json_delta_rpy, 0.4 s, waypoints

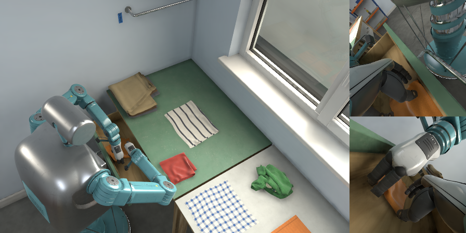R 422 45 712, 20 24 -95, 26 92 29, 47, tips 15 16 124, 21 78 125, 4 77 125. L 340 71 711, 7 26 -96, 25 93 27, 31, tips 15 -24 125, 21 -70 125, 4 -70 126. Base. Camera -113 -735 2218, 48 40 -78, 67 -74 3

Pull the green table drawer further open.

{"right": {"position": {"x": -13.9, "y": -29.9, "z": 20.9}, "rotation": {"roll": 1.2, "pitch": 0.2, "yaw": 0.0}, "thumb": {"thumb_x": 0.2, "thumb_y": 0.0, "thumb_z": 0.0}, "index": {"index_x": 0.0, "index_y": 0.1, "index_z": 0.0}, "middle": {"middle_x": 0.0, "middle_y": 0.1, "middle_z": 0.0}}, "left": {"position": {"x": -7.1, "y": -21.2, "z": 8.3}, "rotation": {"roll": -7.4, "pitch": 2.0, "yaw": 2.4}, "thumb": {"thumb_x": -0.1, "thumb_y": -0.6, "thumb_z": 0.3}, "index": {"index_x": -0.2, "index_y": 0.3, "index_z": 0.1}, "middle": {"middle_x": 0.2, "middle_y": 0.4, "middle_z": -0.2}}, "base": {"forward": 0.6, "left": -0.2, "turn_left": 0.0}}
